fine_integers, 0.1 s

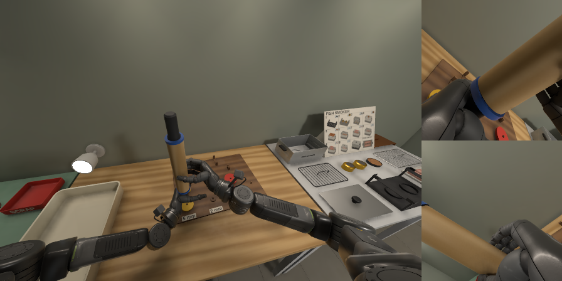R 431 -10 268, 16 98 12, 99 -17 3, 43, tips 14 17 124, 20 75 125, 3 75 125, -13 75 122, -28 75 110. L 453 -66 124, 26 -97 -4, -96 -26 4, 96, tips 18 9 123, 21 -104 125, 4 -105 125, -12 -105 122, -28 -104 103. Base. Head -15 36. Camera 80 -23 647, 78 -21 -59, -26 -97 0
43055,-1012,26811,-12229,-10668,-14122,4325,1419,1685,12425,2020,7494,12512,309,7527,12534,-1311,7545,12153,-2826,7474,10954,45287,-6594,12423,14473,-10657,13470,9600,1759,854,12303,2105,-10360,12478,411,-10544,12511,-1209,-10536,12151,-2825,-10369,10264,0,0,0,-2604,6282

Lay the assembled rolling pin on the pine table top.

43116,-981,28198,-12219,-10636,-14118,2827,1799,4818,11591,2017,5816,12133,389,6360,12232,-1285,7038,12128,-2863,7367,10955,44712,-4214,13804,14465,-10654,13471,9117,1575,673,12426,2111,-9740,12529,411,-10111,12513,-1211,-10123,12147,-2825,-10117,10435,-1,-11,-1,-2600,6282
